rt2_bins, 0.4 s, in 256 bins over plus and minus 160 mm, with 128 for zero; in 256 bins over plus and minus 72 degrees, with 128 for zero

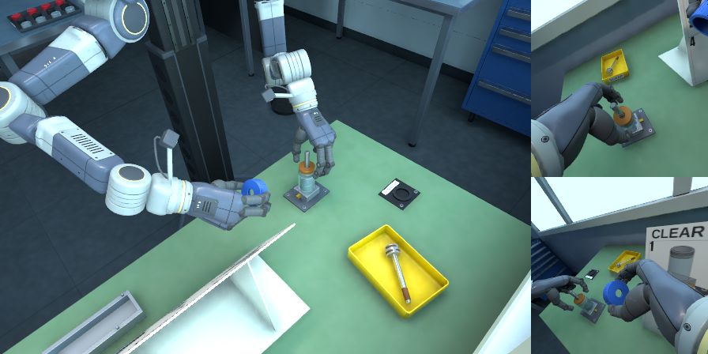R 505 -217 200, -15 80 -58, 98 18 0, 46, tips 14 15 124, 23 76 125, 6 77 125, -10 43 56, -22 42 51. L 470 -20 109, 0 -26 -97, -100 0 0, 58, tips 15 -10 124, 24 -83 125, 7 -83 125, -10 -40 66, -21 -39 60. Base. Camera 901 -481 751, -54 41 -73, 66 75 -7

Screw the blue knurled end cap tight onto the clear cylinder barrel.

0 126 144 133 118 125 163 171 128 128 128 128 128 128 128 128 128 128 128 128 128 128 128 128 141 156 125 128 128 102 128 128 128 128 128 128 128 128 128 128 128 128 128 128 128 128 128 128
